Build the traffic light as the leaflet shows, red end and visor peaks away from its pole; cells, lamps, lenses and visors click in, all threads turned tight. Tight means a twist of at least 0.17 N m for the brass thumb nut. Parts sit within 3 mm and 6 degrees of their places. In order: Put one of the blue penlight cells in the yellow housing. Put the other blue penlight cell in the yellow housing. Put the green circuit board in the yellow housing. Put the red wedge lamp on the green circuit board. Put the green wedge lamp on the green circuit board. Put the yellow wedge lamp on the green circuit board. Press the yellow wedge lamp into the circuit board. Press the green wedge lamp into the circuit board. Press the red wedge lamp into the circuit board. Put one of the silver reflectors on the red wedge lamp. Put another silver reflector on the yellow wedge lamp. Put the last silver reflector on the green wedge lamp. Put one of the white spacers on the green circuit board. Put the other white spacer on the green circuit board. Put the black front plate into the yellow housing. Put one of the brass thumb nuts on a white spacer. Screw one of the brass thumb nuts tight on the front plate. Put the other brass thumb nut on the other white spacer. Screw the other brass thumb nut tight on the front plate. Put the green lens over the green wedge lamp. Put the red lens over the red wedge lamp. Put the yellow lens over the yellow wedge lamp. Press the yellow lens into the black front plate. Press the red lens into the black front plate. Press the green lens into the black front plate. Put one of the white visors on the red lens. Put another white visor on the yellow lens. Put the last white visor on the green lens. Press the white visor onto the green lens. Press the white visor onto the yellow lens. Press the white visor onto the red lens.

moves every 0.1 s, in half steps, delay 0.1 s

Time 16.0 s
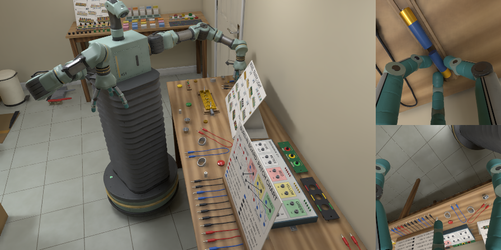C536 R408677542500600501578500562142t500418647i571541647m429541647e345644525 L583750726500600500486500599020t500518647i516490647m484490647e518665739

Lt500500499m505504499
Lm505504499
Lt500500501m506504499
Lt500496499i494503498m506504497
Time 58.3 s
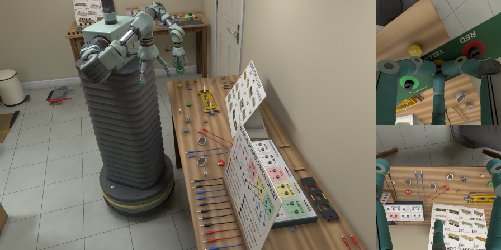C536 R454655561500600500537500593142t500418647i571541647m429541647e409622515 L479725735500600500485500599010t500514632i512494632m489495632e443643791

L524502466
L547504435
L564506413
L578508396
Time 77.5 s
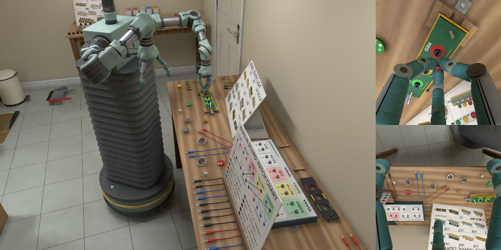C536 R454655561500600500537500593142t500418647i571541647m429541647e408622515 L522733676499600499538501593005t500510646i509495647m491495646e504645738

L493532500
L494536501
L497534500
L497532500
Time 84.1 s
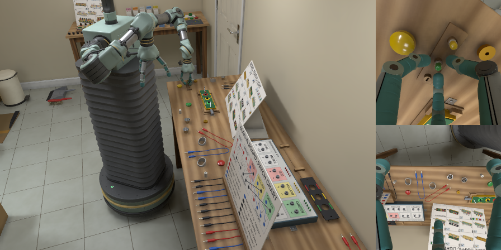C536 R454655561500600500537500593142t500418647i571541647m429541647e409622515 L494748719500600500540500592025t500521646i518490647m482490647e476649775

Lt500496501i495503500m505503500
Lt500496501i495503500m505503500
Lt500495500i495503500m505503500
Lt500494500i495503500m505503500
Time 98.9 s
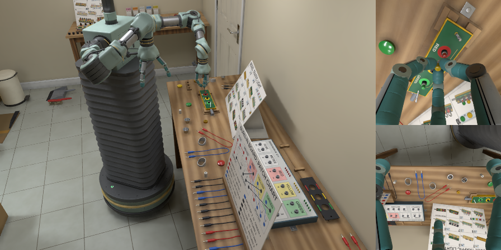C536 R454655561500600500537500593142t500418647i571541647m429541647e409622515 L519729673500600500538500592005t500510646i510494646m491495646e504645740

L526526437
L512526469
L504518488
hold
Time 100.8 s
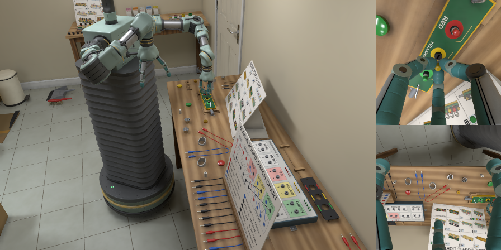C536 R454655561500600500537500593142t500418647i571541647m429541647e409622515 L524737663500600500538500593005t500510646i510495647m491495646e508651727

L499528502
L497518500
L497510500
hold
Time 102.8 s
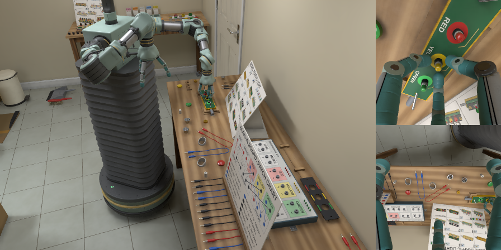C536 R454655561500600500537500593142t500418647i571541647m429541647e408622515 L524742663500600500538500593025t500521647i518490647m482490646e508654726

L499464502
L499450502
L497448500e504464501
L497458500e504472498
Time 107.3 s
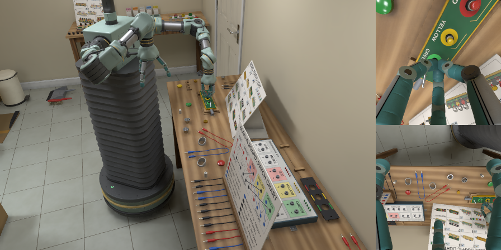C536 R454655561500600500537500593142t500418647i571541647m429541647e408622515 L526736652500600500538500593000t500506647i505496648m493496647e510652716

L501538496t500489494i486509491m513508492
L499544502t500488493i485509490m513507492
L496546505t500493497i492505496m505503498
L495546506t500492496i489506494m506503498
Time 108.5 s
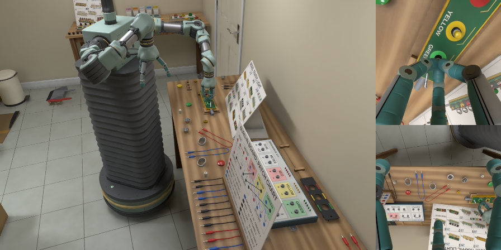C536 R455655561499600501537500593142t500418647i571541647m429541647e409622515 L526739650500600499538500593000t500507647i506496648m495497645e510653714

L482476592t500490495i489507493m509505495
L481488604i488507492m510506495
L482496605t500489494i486508491m511506493
L485500602t500488494i485509491m512507493
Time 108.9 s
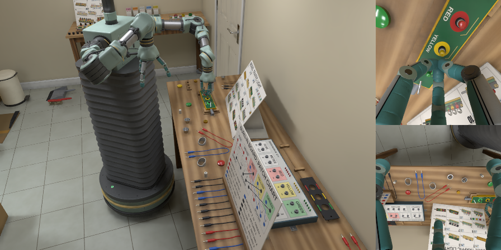C536 R454655561500600500537500593142t500418647i571541647m429541647e408622515 L524736662500600500538500593000t500507648i506496648m494497646e508650726

L488508584t500487493i484509490m513507492
L490520558t500493496i492505495m505503497
L494530531t500495497i494504496m504502498
L496536512
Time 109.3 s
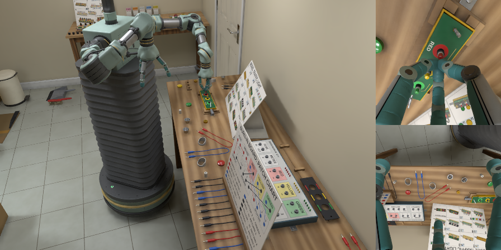C536 R454655561500600500537500593142t500418647i571541647m429541647e408622515 L522737675500600499538500593000t500507648i506496648m494497646e504650738

L498538503m504502498e504518485
L496540502t500492496i490506494m507504496
L496542505
hold
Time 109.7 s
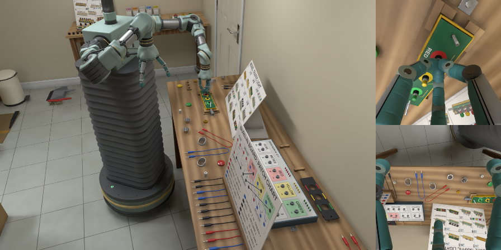C536 R454655561500600500537500593142t500418647i571541647m429541647e409622515 L522740676501600499538501593000t500507647i506497647m494497645e504651738

Lt500491496i489506495
hold
L497532508
L495518506
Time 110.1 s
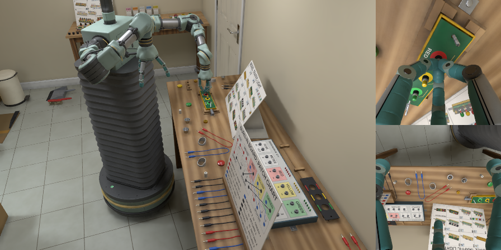C536 R454655561500600501537500593142t500418647i571541647m429541647e409622515 L522740676502600499538501593000t500507647i506497647m494497645e504651738

L495498506
L495476506
L496458505
L498446503m508505496
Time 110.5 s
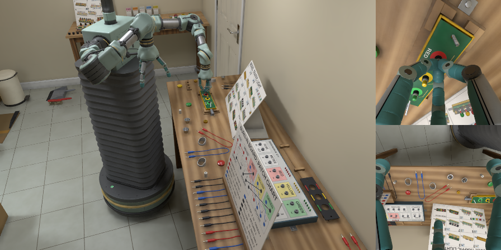C536 R455655561499600501537500593142t500418647i571541647m429541647e409622515 L522739676501600499538500593000t500507647i506496648m493496646e504651738

L496448502m508505496
L494464501t500490495i489507492m510505495
Lt500489495i488508492m511506495
Lt500489494i486508491m512506493
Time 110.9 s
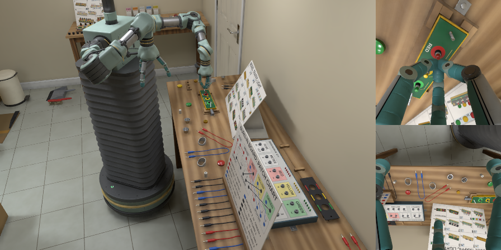C536 R454655561500600500537500593142t500418647i571541647m429541647e409622515 L522733677500600500538500593000t500507647i506496648m494497646e504647740

Lt500488493i485509490m512507492
Lt500487493i484509489m513508491
Lt500493497i492505495m506504497
L503498510t500497498i495503496m503501498
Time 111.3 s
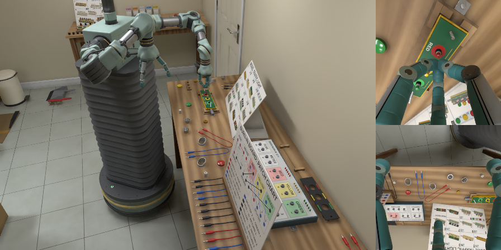C536 R454655561500600500537500593142t500418647i571541647m429541647e409622515 L522732677500600500538500593000t500506647i506496648m494497646e504647740

L512500527500498500500t500509499i506497498m493495500
L527504551t500521499i518490499m482489500
L541508577500496500500t500523500i521488500m479487501
L553512601t500517500m484491501
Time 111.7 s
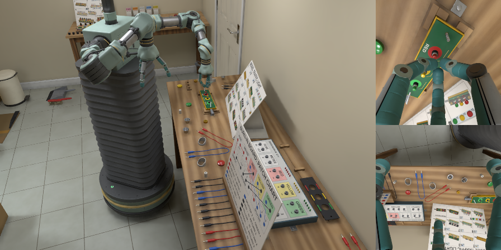C536 R454655561500600500537500593142t500418647i571541647m429541647e409622515 L524732679500600500537500593012t500516647i511493646m488492646e503647742

L561514615500496500500i509495500
L566514621501496498500t500502500m497499500e471500548
L566512624501496498500e473500542
L568512625501496498500e480498533
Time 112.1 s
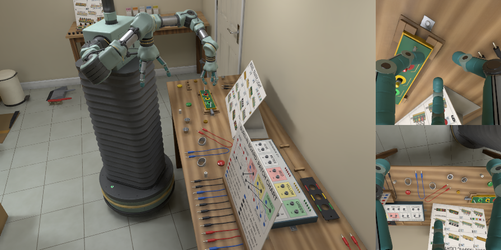C536 R454655561500600500537500593142t500418647i571541647m429541647e409622515 L532734695500600500536501593048t500532647i528484647m473484647e498647750

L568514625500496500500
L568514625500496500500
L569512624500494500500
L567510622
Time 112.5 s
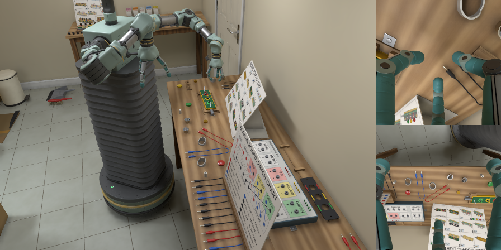C536 R454655561500600500537500593142t500418647i571541647m429541647e409623516 L543737714500600500534500594048t500532647i528484647m472484647e495647755

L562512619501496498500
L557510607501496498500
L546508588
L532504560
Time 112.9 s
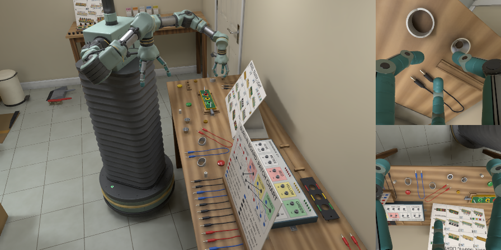C536 R454655561500600500537500593142t500418647i571541647m429541647e409623516 L553739732500600500531501595048t500532647i528484647m472484647e494649756

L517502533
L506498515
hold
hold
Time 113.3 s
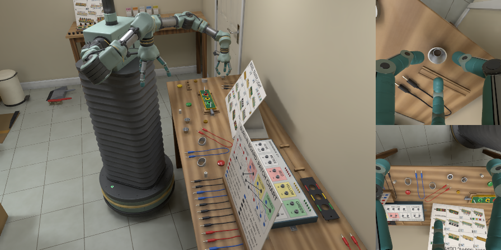C536 R455655561500600500537500593142t500418647i571541647m429541647e409623516 L557740740500600500531500595048t500532647i528484647m472484647e495651755

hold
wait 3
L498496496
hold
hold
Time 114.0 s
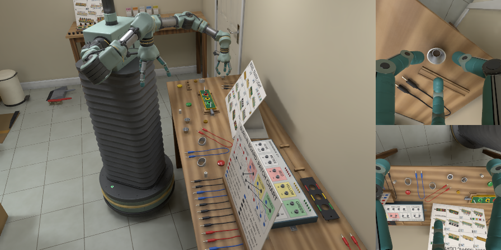C536 R454655561500600500537500593142t500418647i571541647m429541647e409623516 L557740740500600500531500595048t500532647i528484647m472484647e495651755

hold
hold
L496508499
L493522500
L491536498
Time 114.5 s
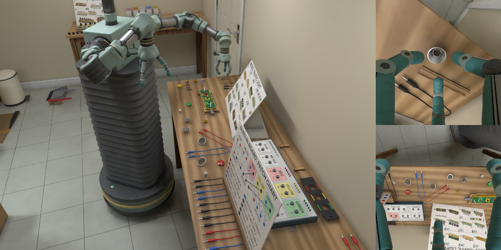C536 R454655561500600500537500593142t500418647i571541647m429541647e409623516 L558741739500600500531500595048t500532647i528484647m472484647e495651754

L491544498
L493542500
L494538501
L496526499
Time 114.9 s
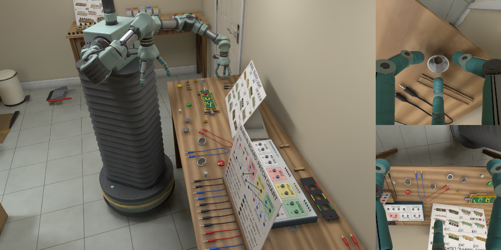C536 R454655561500600500537500593142t500418647i571541647m429541647e409623516 L557747739500600500531500595048t500532647i528484647m472484647e495655753

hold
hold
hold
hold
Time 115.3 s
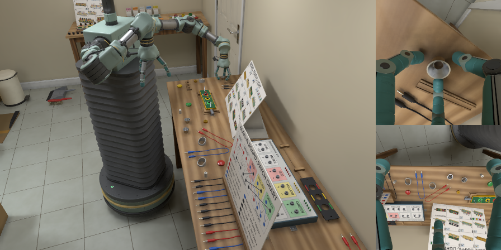C536 R454655561500600500537500593142t500418647i571541647m429541647e409623516 L557750739500600500531500595048t500532647i528484647m472484647e496657752

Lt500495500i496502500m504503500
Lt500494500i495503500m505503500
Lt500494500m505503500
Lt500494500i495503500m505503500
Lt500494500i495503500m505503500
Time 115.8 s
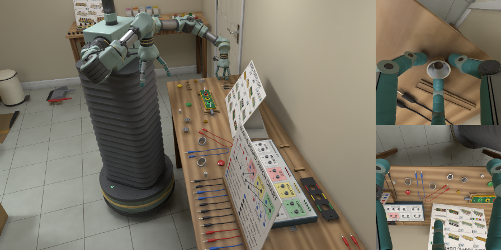C536 R454655561500600500537500593142t500418647i571541647m429541647e409623516 L557750739500600500531500595037t500525647i524486647m477487647e496657752

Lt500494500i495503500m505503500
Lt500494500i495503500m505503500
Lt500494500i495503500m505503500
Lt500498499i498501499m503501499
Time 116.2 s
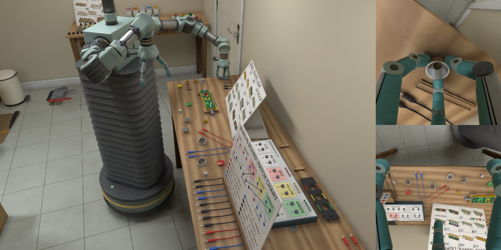C536 R454655561500600500537500593142t500418647i571541647m429541647e409623516 L557750739500600500531500595025t500519647i519489647m482490647e496657752

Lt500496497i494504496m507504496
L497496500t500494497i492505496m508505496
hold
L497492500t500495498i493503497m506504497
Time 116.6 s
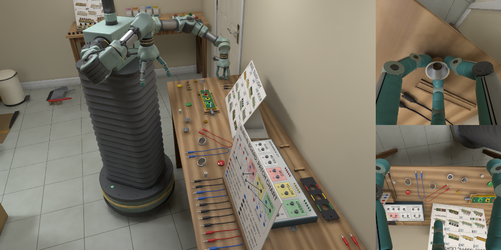C536 R454655561500600500537500593142t500418647i571541647m429541647e409623516 L557750739500600500531500595022t500518646i518490646m483490647e496657752

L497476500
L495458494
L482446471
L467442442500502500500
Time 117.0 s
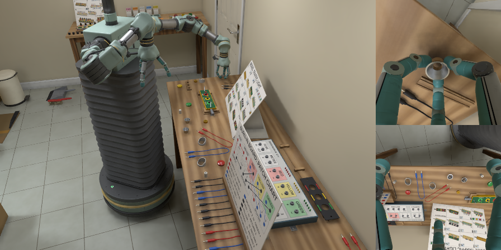C536 R455655561499600500537500593142t500418647i571541647m429541647e409623516 L557747739500600500530500595022t500518646i517490646m483490647e495656753

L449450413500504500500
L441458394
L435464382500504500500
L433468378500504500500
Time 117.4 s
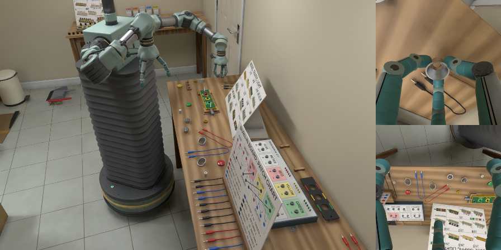C536 R454655561500600500537500593142t500418647i571541647m429541647e409623516 L550740727500600500532500595022t500518646i517490646m483490647e493650756

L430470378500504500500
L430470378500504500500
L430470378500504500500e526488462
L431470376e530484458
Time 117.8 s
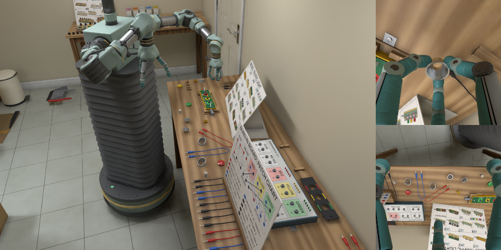C536 R454655561499600500537500593142t500418647i571541647m429541647e409623516 L540736709500600501534499594022t500518646i517490646m483490647e495648755

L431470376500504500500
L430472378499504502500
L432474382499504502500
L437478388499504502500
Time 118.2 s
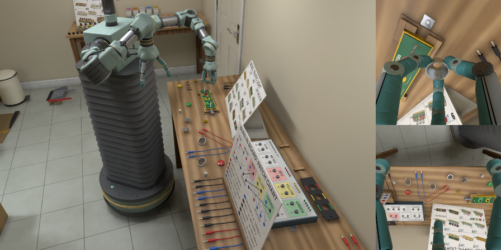C536 R454655561500600500537500593142t500418647i571541647m429541647e409623516 L530732690500600501536499593022t500518646i517490646m483490647e499646749

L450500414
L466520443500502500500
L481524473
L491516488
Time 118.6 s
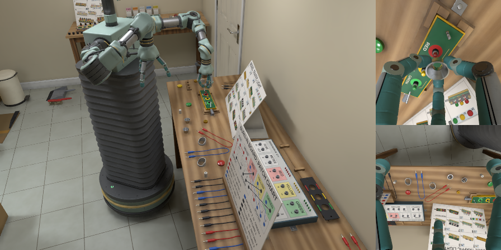C536 R454655561500600500537500593142t500418647i571541647m429541647e409623516 L523732677500600501537499593022t500518646i517490646m483490647e504647740

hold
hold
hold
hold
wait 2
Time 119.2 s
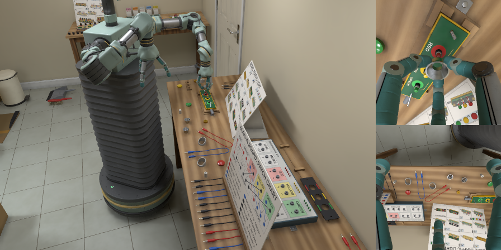C536 R454655561500600500537500593142t500418647i571541647m429541647e409623516 L522734676500600500537500593022t500518646i517490646m483490647e504648739

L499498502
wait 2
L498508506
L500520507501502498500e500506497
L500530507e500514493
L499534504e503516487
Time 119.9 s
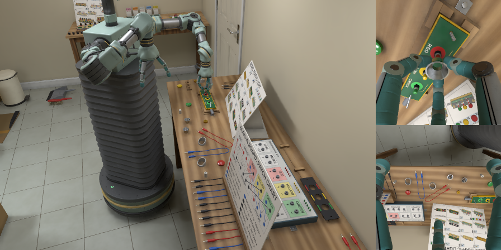C536 R454655561499600500537500593142t500418647i571541647m429541647e409623516 L523736677500600501537499593022t500518646i517490646m483490647e504649739

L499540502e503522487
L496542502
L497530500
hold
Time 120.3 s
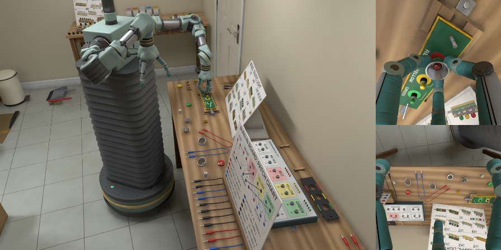C536 R454655561500600500537500593142t500418647i571541647m429541647e409623515 L523742677501600501538499592022t500518646i517490646m483490647e504651737

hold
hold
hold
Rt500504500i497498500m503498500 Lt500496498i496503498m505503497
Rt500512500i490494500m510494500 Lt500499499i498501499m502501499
